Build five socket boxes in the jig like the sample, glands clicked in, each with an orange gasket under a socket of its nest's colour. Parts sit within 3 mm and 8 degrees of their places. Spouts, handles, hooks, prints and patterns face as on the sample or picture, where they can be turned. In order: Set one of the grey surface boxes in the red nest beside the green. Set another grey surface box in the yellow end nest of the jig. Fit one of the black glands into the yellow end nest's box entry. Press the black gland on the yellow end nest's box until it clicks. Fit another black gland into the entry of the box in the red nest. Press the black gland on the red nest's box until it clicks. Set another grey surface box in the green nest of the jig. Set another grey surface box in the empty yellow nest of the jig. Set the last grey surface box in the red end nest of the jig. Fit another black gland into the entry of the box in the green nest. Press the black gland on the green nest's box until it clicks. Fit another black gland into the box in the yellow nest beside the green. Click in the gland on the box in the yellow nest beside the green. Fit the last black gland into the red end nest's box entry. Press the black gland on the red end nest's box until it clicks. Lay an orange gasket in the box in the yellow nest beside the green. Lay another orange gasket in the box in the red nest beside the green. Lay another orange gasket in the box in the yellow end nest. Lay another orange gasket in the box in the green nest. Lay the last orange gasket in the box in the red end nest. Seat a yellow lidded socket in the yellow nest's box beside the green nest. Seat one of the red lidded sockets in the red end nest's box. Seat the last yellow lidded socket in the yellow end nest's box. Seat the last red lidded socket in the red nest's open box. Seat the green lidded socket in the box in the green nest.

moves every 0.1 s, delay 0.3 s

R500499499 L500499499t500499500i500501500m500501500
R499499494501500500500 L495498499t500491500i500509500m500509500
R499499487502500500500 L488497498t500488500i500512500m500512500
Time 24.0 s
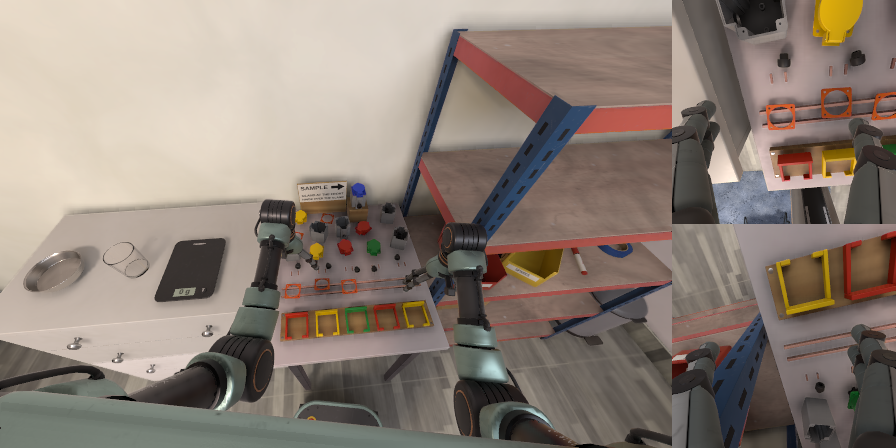C550 R569666331500600500400500508126t500425646i512574647m488574647e563627254 L465666349500600500600500492126t500575645i512426647m488426647e457623271 E505550

R498499473503500500500 L476495496t500489500i500511500m500511500
R497499457504500499500 L462493494t500492500i500511500m500511500
R496499444505500499500 L450491494t500493500i500511500m500511500
R496499440505500500500 L445490493t500494500i500511500m500511500
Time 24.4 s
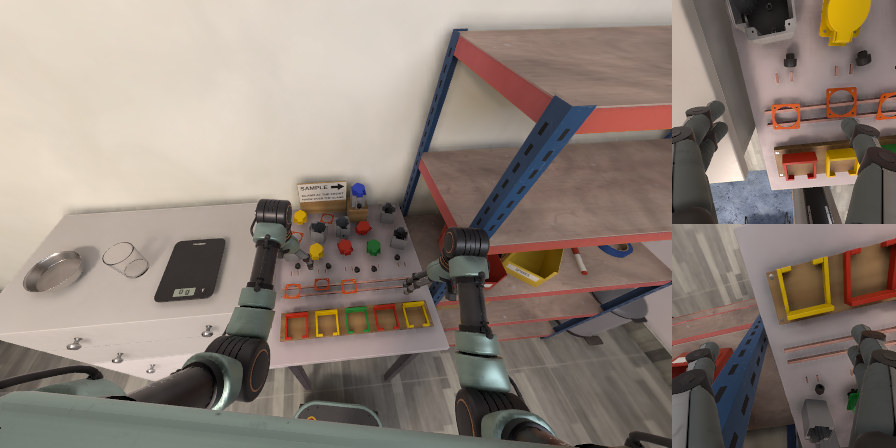C550 R569666325500600502400500508126t500425646i512574647m488574647e563629246 L460665348500600500600500492109t500564646i512438647m488438647e452623270 E505550

R496501438503500500500 L443489494t500494500i500511500m500511500
R496503439501500500500 L443490494t500494500i500511500m500511500
R497505441 L444491495t500493500i500511500m500511500
R497508441498500500500 L446491495t500492500i500504500m500504500
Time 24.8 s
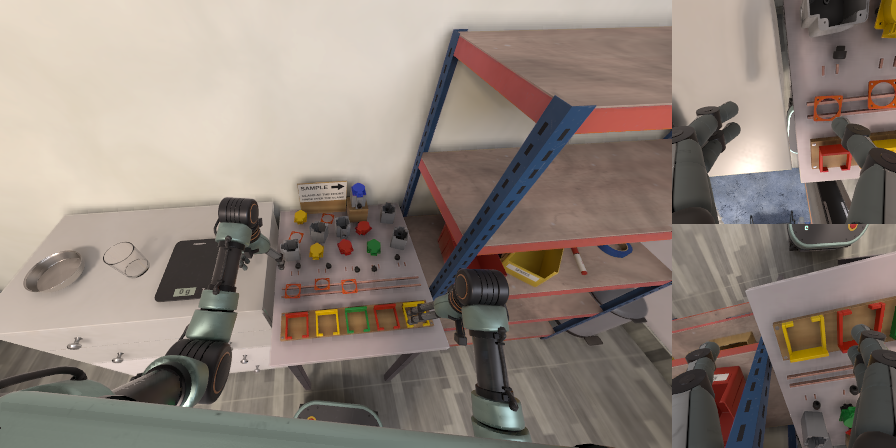C550 R568666300501600509400500508126t500425646i512574647m488574647e565630218 L437661346500600500600500492088t500556646i512450647m488450647e431624270 E505550

R497510442496500500500 L453493495t500491500i500504500m500504500
R498511446495500501500 L464497495t500491500
R499511456495500501500 L475499497t500497499i500505499m500505499
R500510469496500500500 L485501498t500480497i500519497m500519497
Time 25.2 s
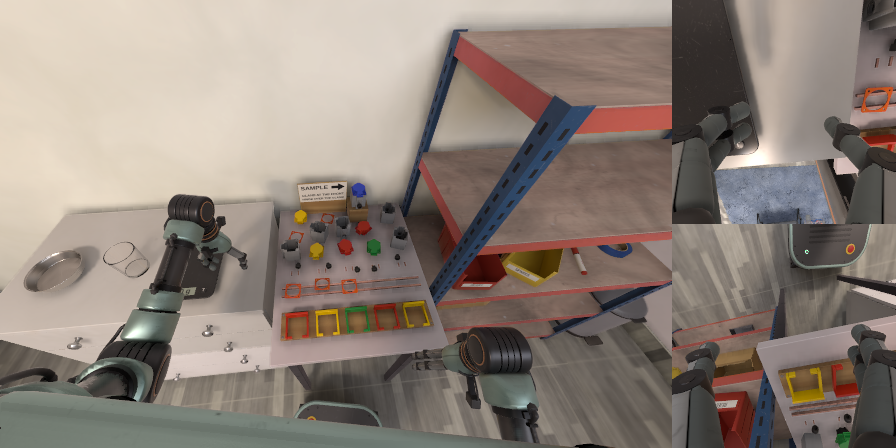C550 R566670275501600507400500508126t500425646i512574647m488574647e567621192 L414658344500600500600500492071t500547646i512459647m488459647e408618267 E505550

R500507480497500500500 L493502499t500497500i500503500m500503500
R500505488 L497503499i500496500m500496500
R500503493499500500500 Li500491501m500491501
R500502495
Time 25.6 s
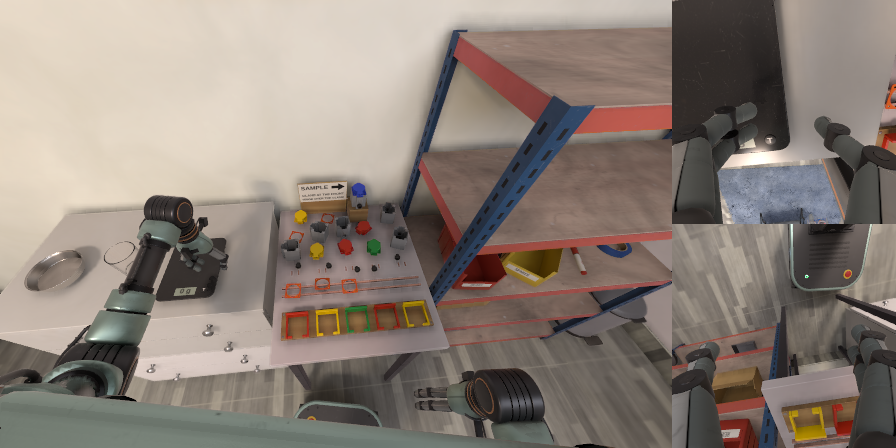C550 R566674260500600501400500508126t500425646i512574647m488574647e568613180 L406659344500600500600500492045t500533645i512471645m488471645e401615266 E505550

R500501496
hold
Li500499500m500499500
hold
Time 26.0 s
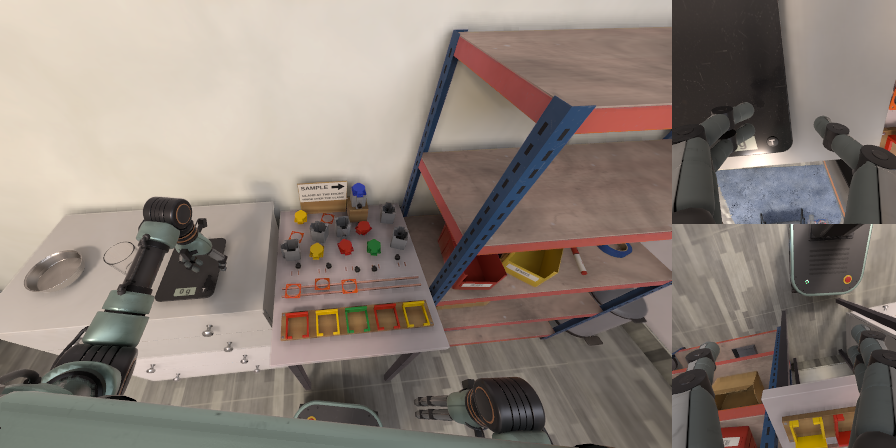C550 R566675258500600500400500508126t500425646i512574647m488574647e568611178 L405659343500600500600500492060t500539646i512462646m488462646e401615266 E505550

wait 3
R501499498 L501498498
hold
hold
R500499499
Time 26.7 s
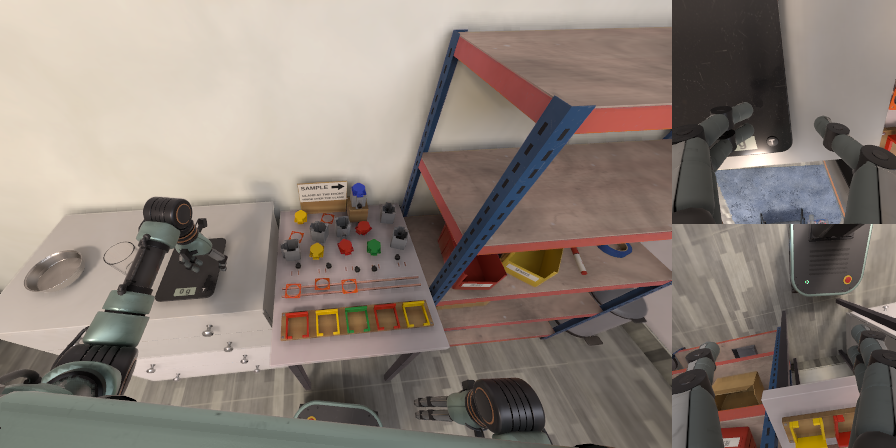C550 R566675258500600500400500508126t500425646i512574647m488574647e568611178 L405659343500600500600500492060t500539646i512462646m488462646e401615265 E505550

hold
R500499499 L500498499
R501494499e502495501 L500493499e500494500
R501487499e502488501 L500486499e500487500
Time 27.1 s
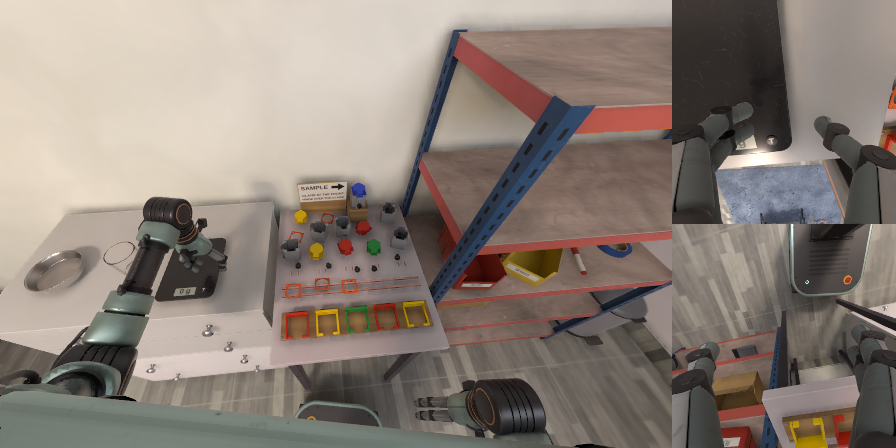C550 R566675258500600500400500508126t500425646i512574647m488574647e568611178 L405659343500600500600500492060t500539646i512462646m488462646e401615265 E505550

R501484499e501484501 L501483499e500483500
R500487499e500486501 L501486499e501486500
R500493499
R500498499
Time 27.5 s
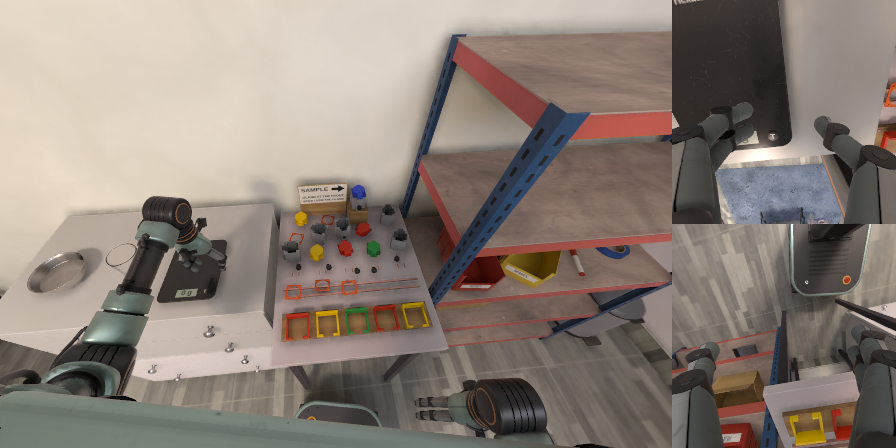C550 R566675258500600500400500508126t500425646i512574647m488574647e568611178 L405659343500600500600500492060t500539646i512462646m488462646e401615265 E505550

L500499499
hold
hold
hold
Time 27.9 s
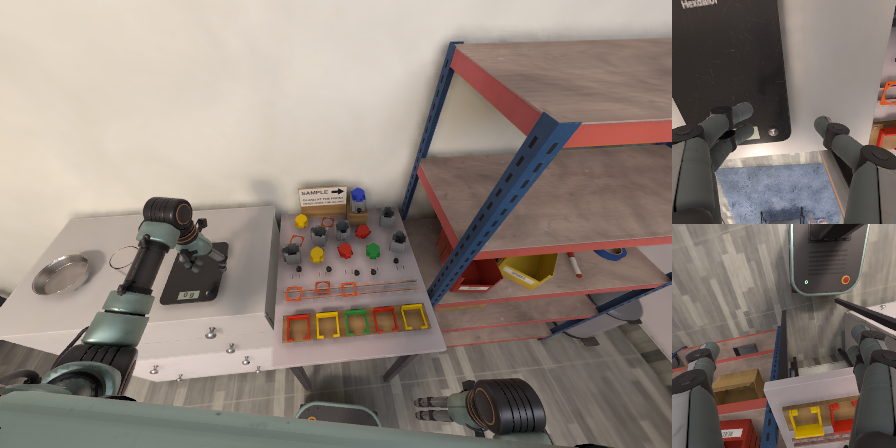C550 R566675258500600500400500508126t500425646i512574647m488574647e568611178 L405659343500600500600500492060t500539646i512462646m488462646e401615265 E505550

B500499495
B501497485
B502496474
B502494464
B502492454
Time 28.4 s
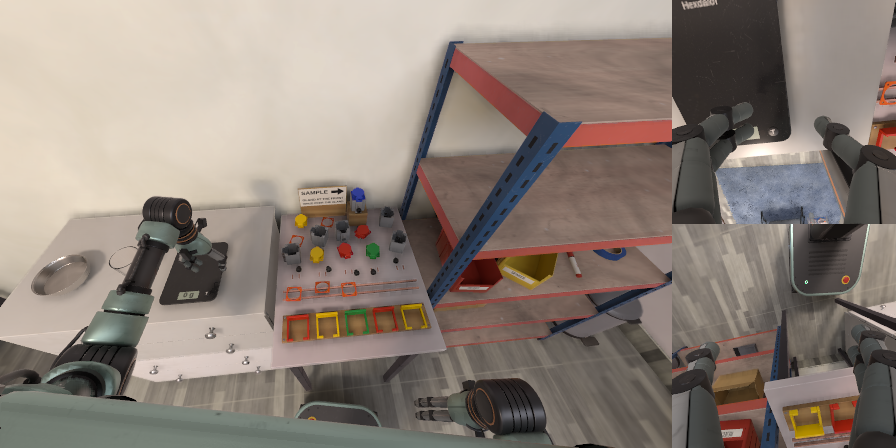C550 R566675258500600500400500508126t500425646i512574647m488574647e568611178 L406659343500600500600500492060t500539646i512462646m488462646e402615267 E505550

B503490446
B503489439
B503488432
B504488429
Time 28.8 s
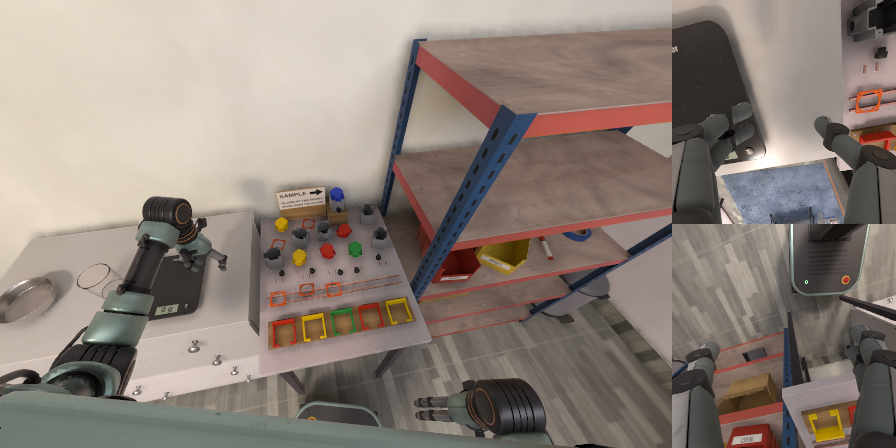C550 R566675258500600500400500508126t500425646i512574647m488574647e568611177 L406659343500600500600500492060t500539646i512462646m488462646e403615268 E505550

B504487425
B504486421
B503486421
B504487423
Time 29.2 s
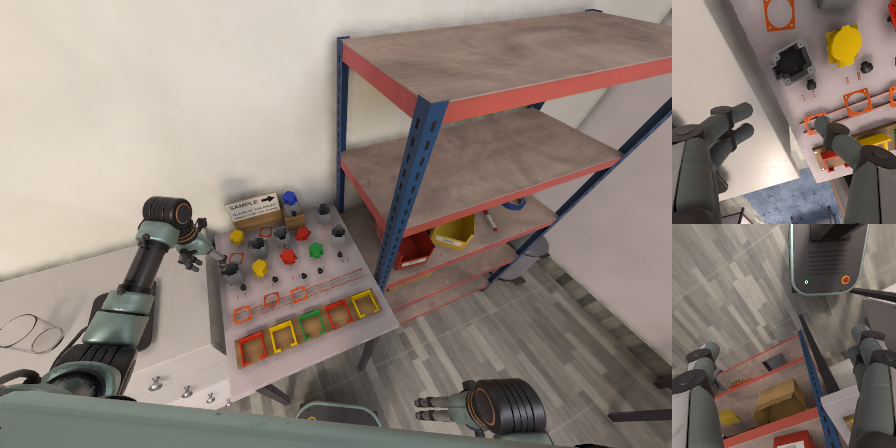C550 R566675258500600501400500508126t500425646i512574647m488574647e567611176 L405659343500600500600500492060t500539646i512462646m488462646e403615269 E505550

B504487424
B504487428
B503488435
B503490441
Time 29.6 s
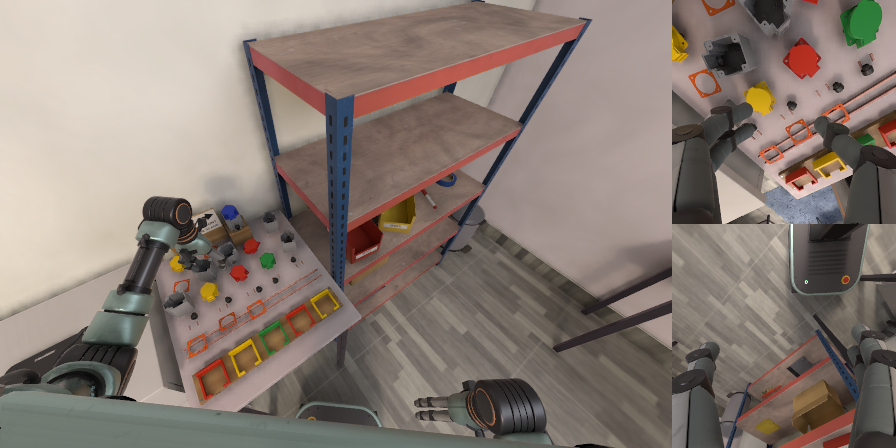C550 R565675258500600500400500508126t500425646i512574647m488574647e567611176 L405659343500600500600500492060t500539646i512462646m488462646e403615268 E505550

B502491447
B502493458
B502495467
B501497478
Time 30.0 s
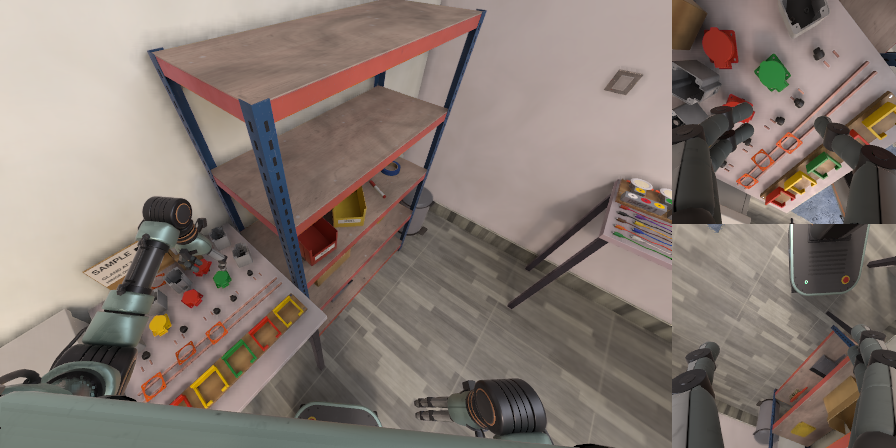C550 R565675258500600500400500508126t500425646i512574647m488574647e567611177 L405659343500600500600500492060t500539646i512462646m488462646e402615267 E505550

B501498488
hold
hold
hold
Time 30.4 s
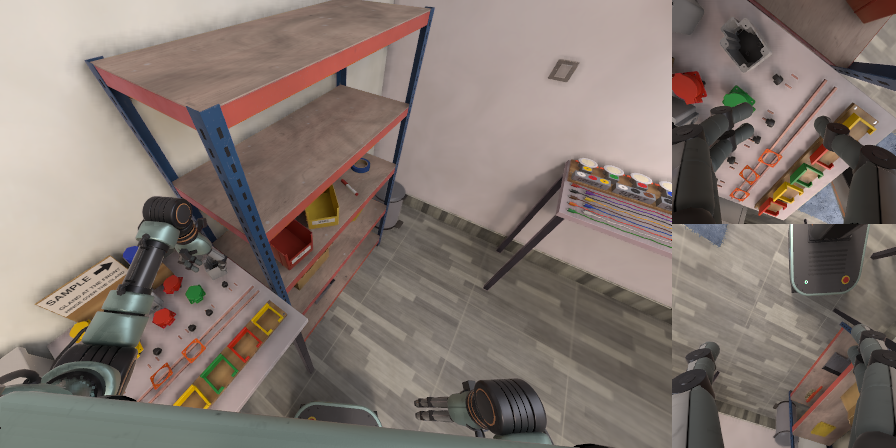C550 R565675258500600500400500508126t500425646i512574647m488574647e568611178 L405659343500600500600500492060t500539646i512462646m488462646e401615266 E505550

hold
hold
hold
E508501
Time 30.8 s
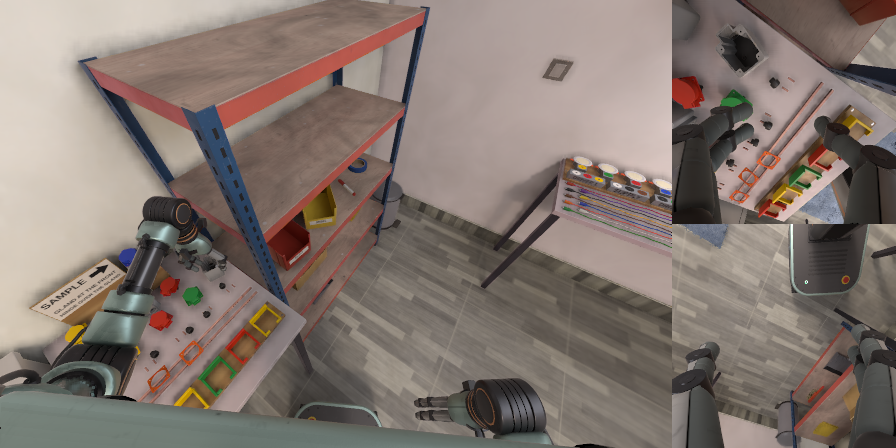C550 R566675258500600500400500508126t500425646i512574647m488574647e568611178 L405659343500600500600500492060t500539646i512462646m488462646e401615265 E505550

E531505
E564510
E597516
E619519
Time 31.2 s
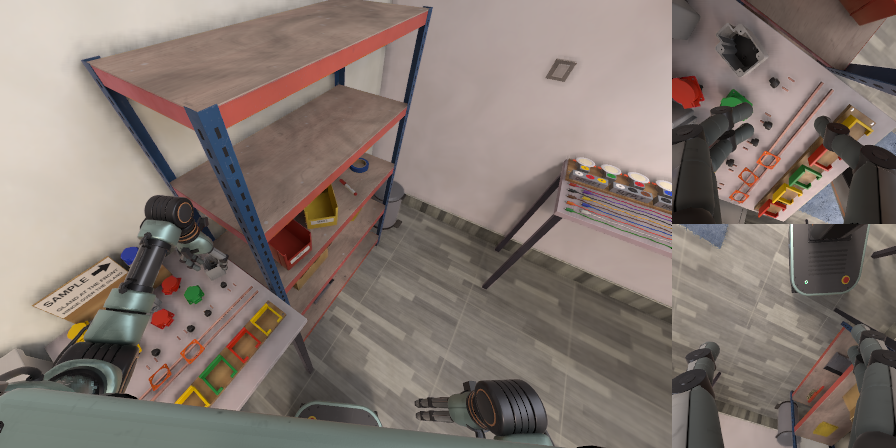C550 R567675255500600500401500512126t500425646i512574647m488574647e566611176 L410659347500600500599500488060t500539646i512462646m488462646e402615269 E507550

E625520
E615518
E589514
E553508
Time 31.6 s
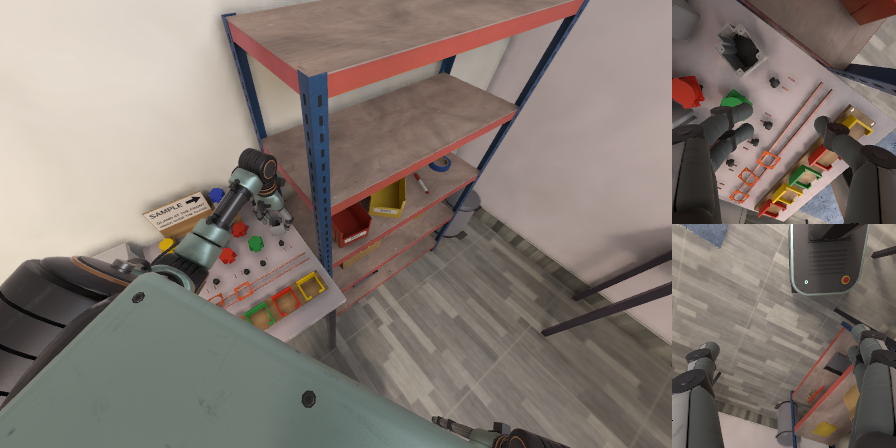C554 R571673224500600500416500555126t500425646i512574647m488574647e535610153 L471657376500600500584500445060t500539646i512462646m488462646e429614310 E533555

hold
hold
hold
hold
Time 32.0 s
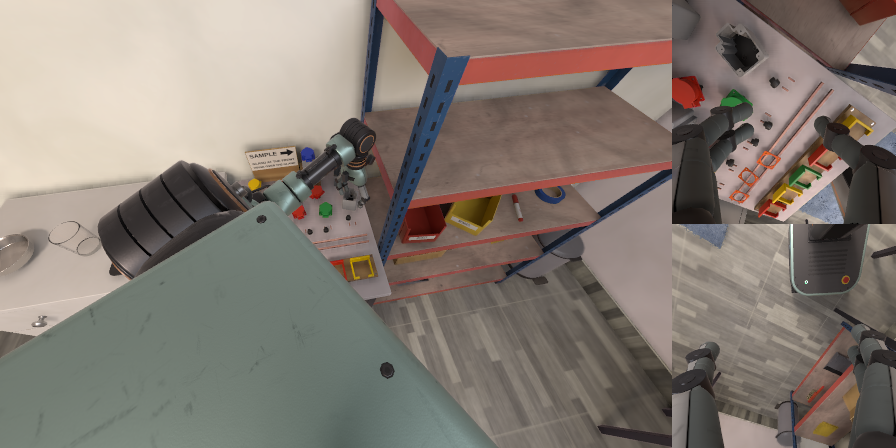C557 R565672204501600500436500577126t500425646i512574647m488574647e509609147 L515657379500600500564500423060t500539646i512462646m488462646e456613328 E551557

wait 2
L499501505502497500500
L498503513505494499500
L496506525509488498500
L494510537512483498500
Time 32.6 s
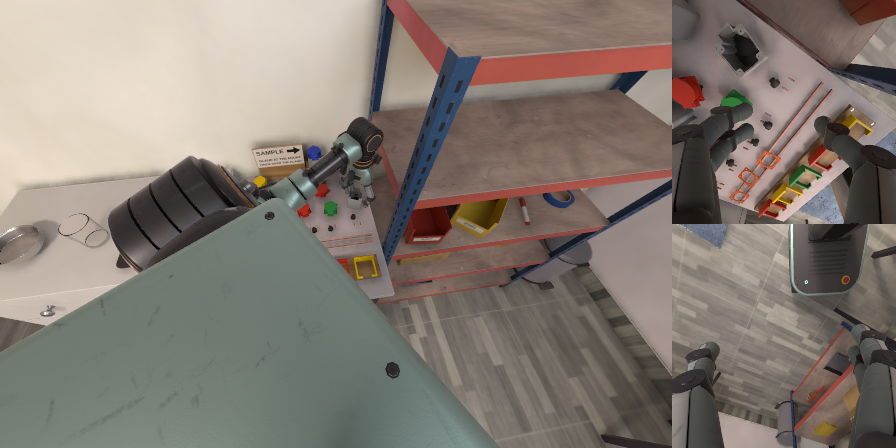C557 R565672203501600500437500578126t500425646i512574647m488574647e509609147 L516657379500600500563500423060t500539646i512462646m488462646e457613328 E551557

L493512544514480496500
L493513547516479494500
L493513549517478493500
L493513549517478492500
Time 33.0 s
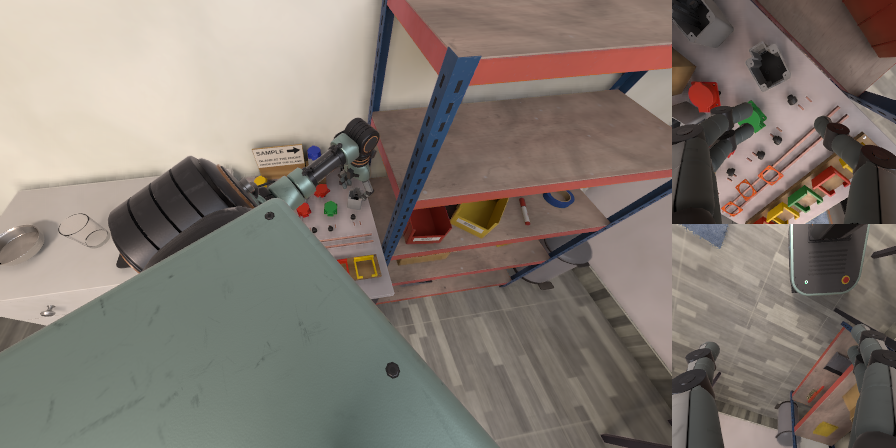C557 R565672203501600500437500578126t500425646i512574647m488574647e509609147 L515660392501599514578508438060t500539646i512462646m488462646e457612330 E551557

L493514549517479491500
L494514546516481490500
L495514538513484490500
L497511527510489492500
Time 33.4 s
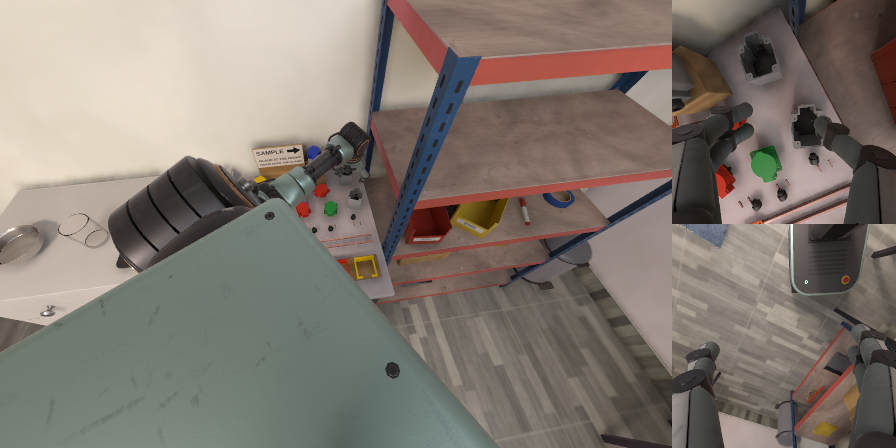C557 R565672203501600500437500578126t500425646i512574647m488574647e509609147 L511667414502593538594510469060t500539646i512462646m488462646e460611332 E551557

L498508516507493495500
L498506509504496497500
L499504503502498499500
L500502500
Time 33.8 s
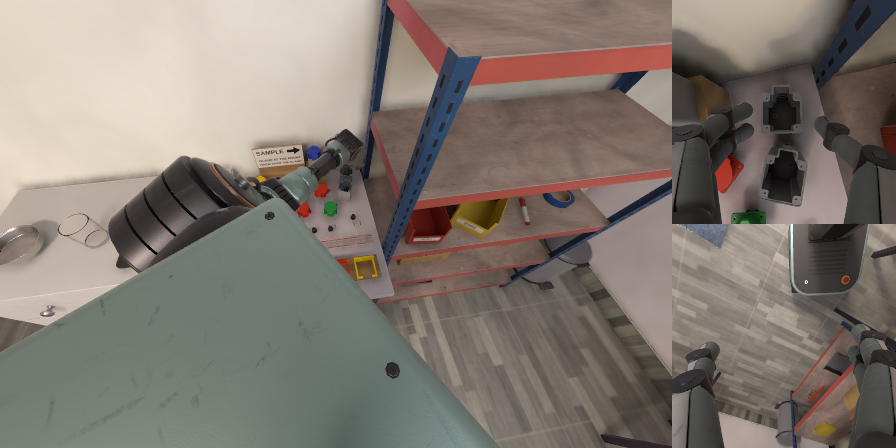C557 R565672203501600500437500578126t500425646i512574647m488574647e509609147 L509673430504584553600501490060t500539646i512462646m488462646e464609333 E551557

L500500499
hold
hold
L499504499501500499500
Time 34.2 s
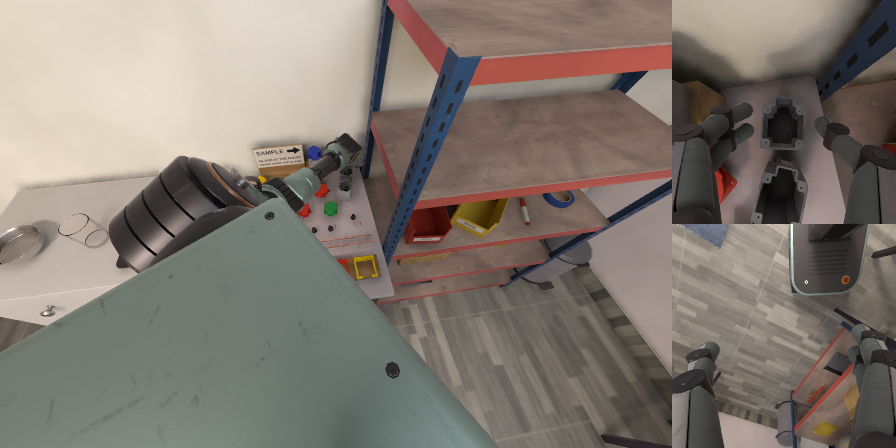C557 R565672203501600500437500578126t500425646i512574647m488574647e509609147 L509675432503583555600500493060t500539646i512462646m488462646e466609334 E551557

L499511499
L500517499
L500519499
L500515499
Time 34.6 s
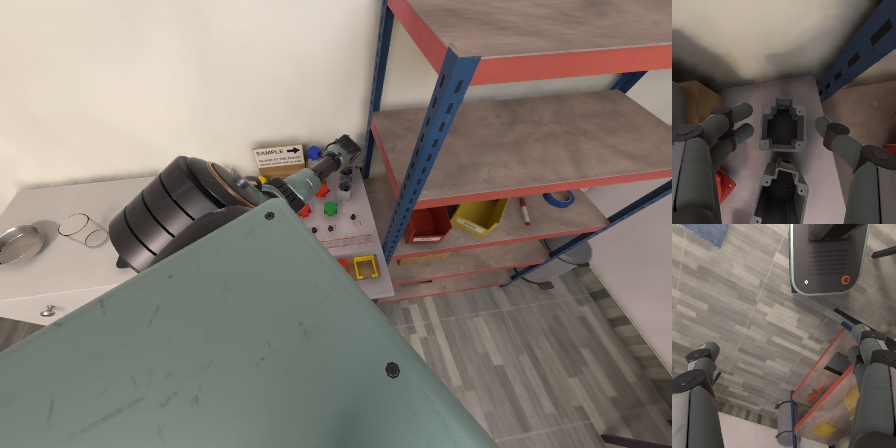C557 R565672203501600500437500578126t500425646i512574647m488574647e509609147 L509677432504583556600500493060t500539646i512462646m488462646e467609333 E551557

L500510499
L500504499
L499502499
hold
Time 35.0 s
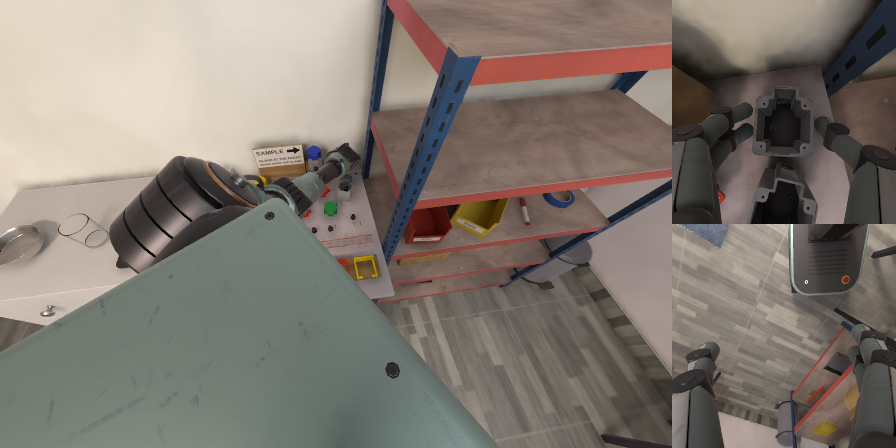C557 R565672203501600500437500578126t500425646i512574647m488574647e508609147 L509685432504583556600500493060t500539646i512462646m488462646e471609334 E551557

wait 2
Lt500492499i500508500m500508500
Lt500498499i500502500m500502500
Lt500493499i500505500m500505500
Lt500495500i500505500m500505500
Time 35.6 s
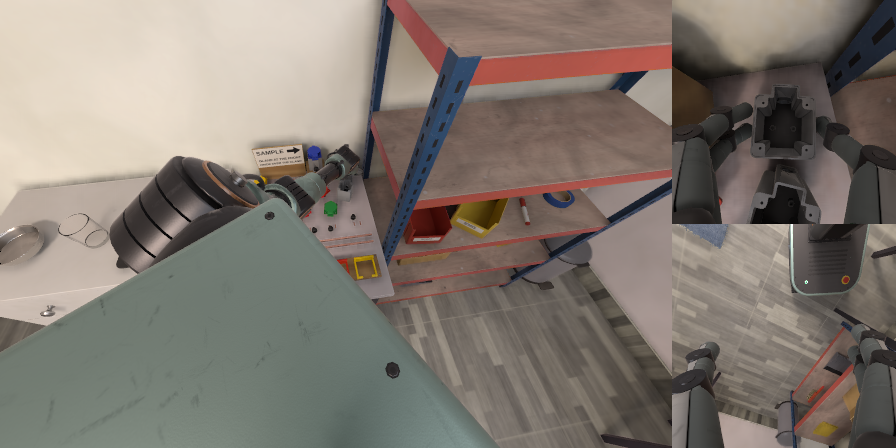C557 R565672203501600500437500578126t500425646i512574647m488574647e509609147 L509685432504583556600500493060t500539646i512462646m488462646e472609334 E551557

hold
Lt500498500i500502500m500502500
Lt500492498i500505499m500505499
Lt500487497i500509498m500509498
L500495499t500486497i500510498m500510498
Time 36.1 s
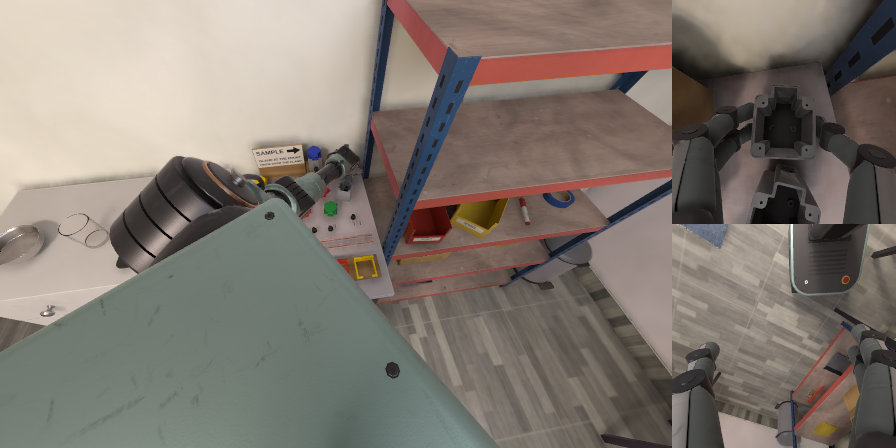C557 R565672203501600500437500578126t500425646i512574647m488574647e509609147 L509685432504583556600500493050t500534645i512467647m488467647e472609334 E551557

L500487499t500486497i500511498m500511498
L498475498500502500500
L498462496500504500500
L498455491500508500500
L497456485500513501500
L496461477500519501500
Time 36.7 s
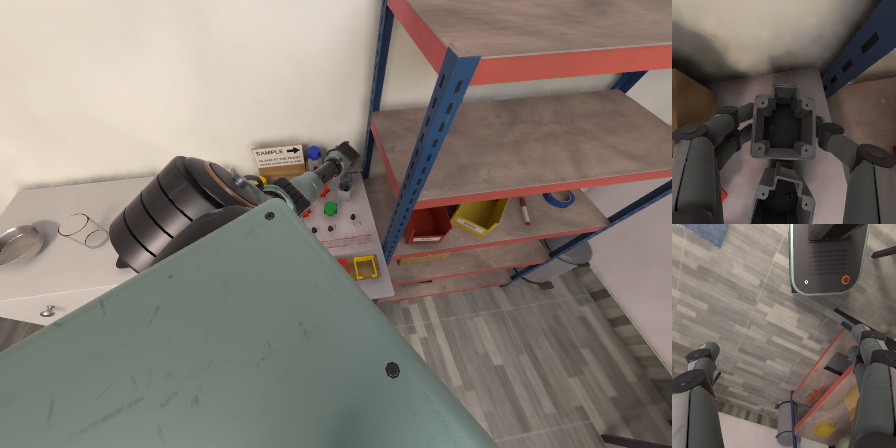C557 R565672203500600500437500578126t500425646i512574647m488574647e508609147 L509678432505583556600500491049t500533645i512467647m488467647e464610333 E551557

L496471470500523501500
L496483465500528501500
L495492460500532501500
L495498456501535500500
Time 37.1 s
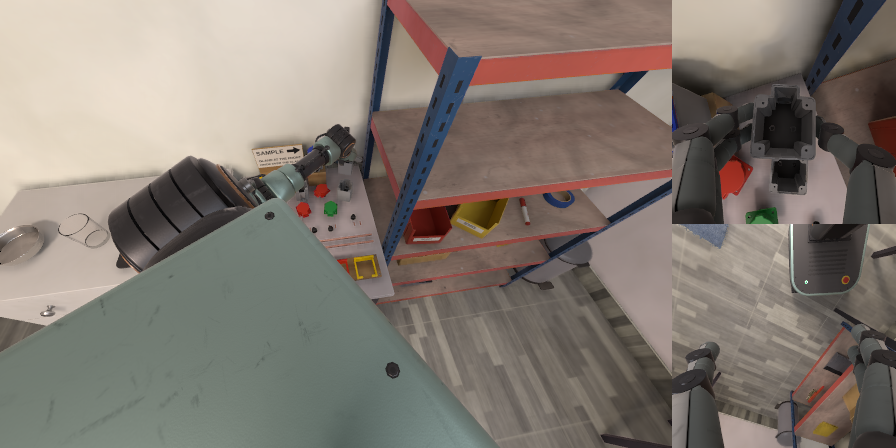C557 R565672203501600500437500578126t500425646i512574647m488574647e509609147 L508661424517583554595501469049t500533645i512467647m488467647e444607332 E551557

L495503455501536500500
L494506456500535501500
L495506457500535501500
L496506457501536500500
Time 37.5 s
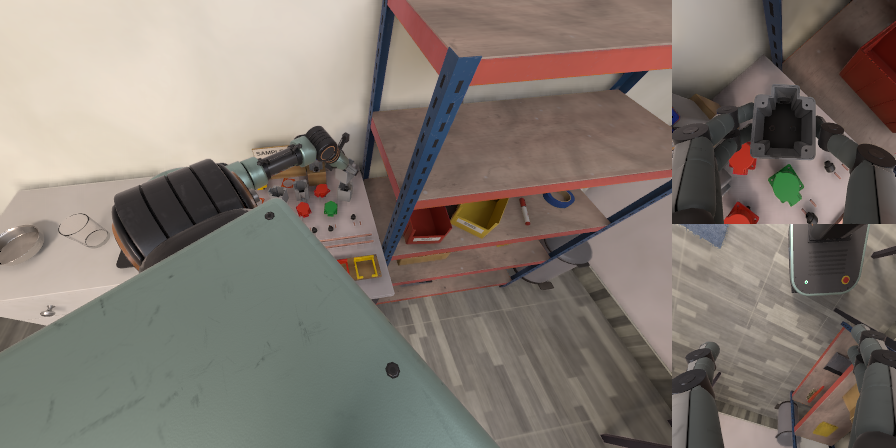C557 R565672203501600500437500578126t500425646i512574647m488574647e509609147 L507658407539583541570503428049t500533645i512467647m488467647e423594332 E551557

L495506457501536500500
L495506458501535500500
L495506458501536499500
L496506457502536499500
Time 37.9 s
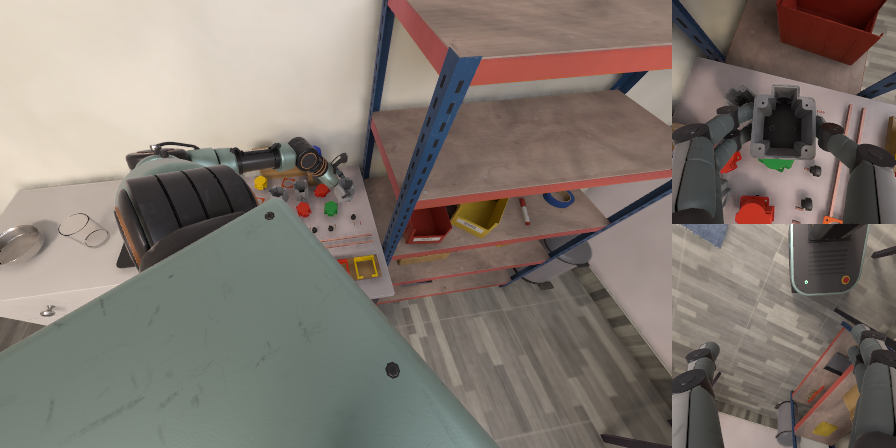C557 R565672203501600500437500578126t500425646i512574647m488574647e509609147 L505661387553583517524505403049t500533645i512467647m488467647e415582333 E551557

L496506457502536500500
L497506456501536500500
L498506457501535499500
L498506457501535499500
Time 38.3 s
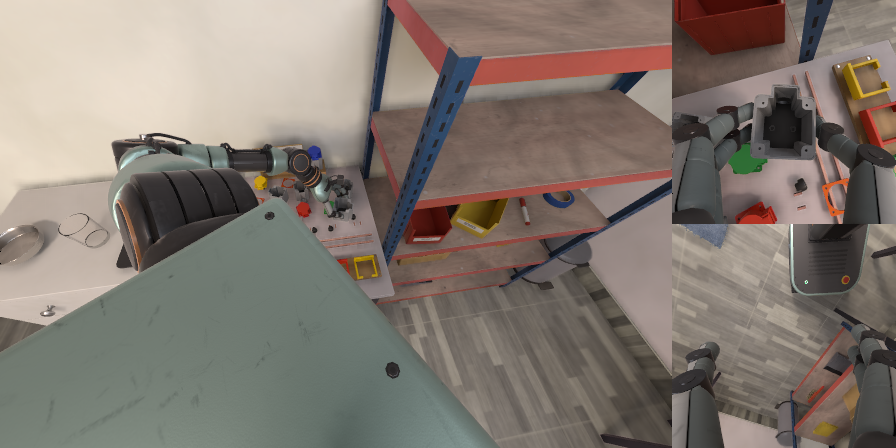C557 R565672203501600500437500578126t500425646i512574647m488574647e509609147 L504665367555583489471507405049t500533645i512467647m488467647e413582332 E551557

L497507456501536499500
L497507457501535500500
L498508459501533500500
L499507465500527499500
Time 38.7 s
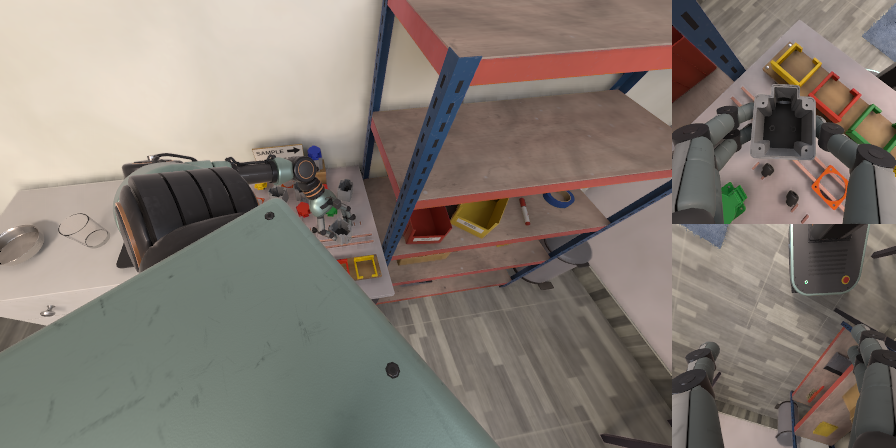C557 R565672203501600500437500578126t500425646i512574647m488574647e509609147 L502668348543582464426509433049t500533645i512467647m488467647e416593326 E551557

L499507473500521500500
L499506482500514500500
L500504489500509500500
L499504494500505500500
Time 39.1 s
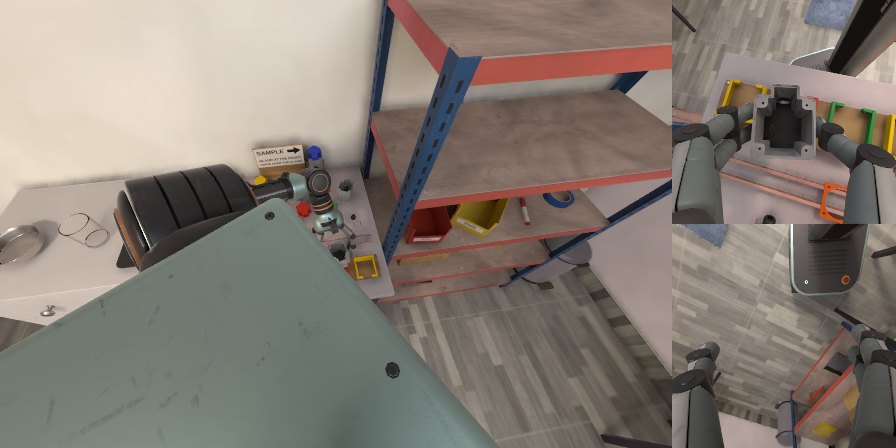C557 R565672203501600500437500578126t500425646i512574647m488574647e509609147 L501671331524582449405511472049t500533645i512467647m488467647e423606317 E551557

L499503497500502500500
hold
L500500499
hold
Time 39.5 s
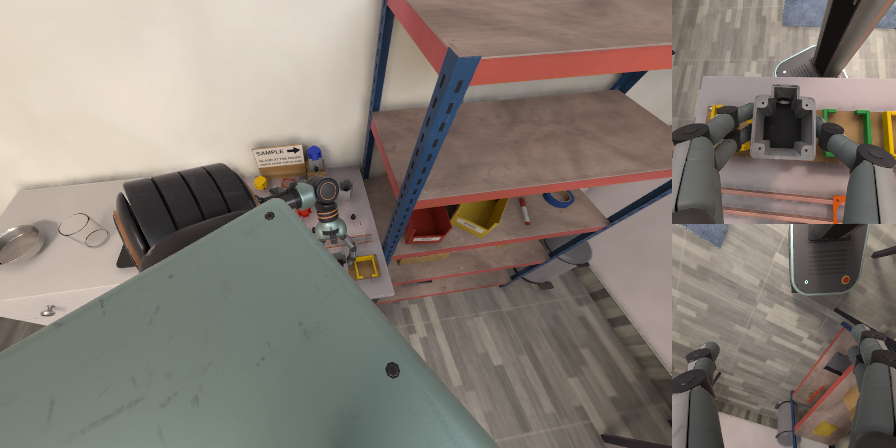C557 R565672203501600500437500578126t500425646i512574647m488574647e509609147 L500674327518582446402511484049t500533645i512467647m488467647e426610314 E551557

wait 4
L501499500
hold
hold
hold
